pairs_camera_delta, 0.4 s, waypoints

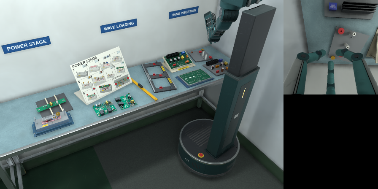R 636 -480 2200, 0 78 62, -100 0 0, 33, tips 0 -24 152, 21 12 153, -22 13 153. Base. Camera 1145, -1 -78 -62

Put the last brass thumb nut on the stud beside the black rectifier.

position x=-21 y=+8 z=+39 rotation rx=+0.0 ry=-16.9 rz=-13.9 grip=+1 thumb thumb_x=+0 thumb_y=+0 thumb_z=+0 index index_x=+0 index_y=+0 index_z=+0 middle middle_x=+0 middle_y=+0 middle_z=+0 | base forward=+0 left=+0 turn_left=+0.0
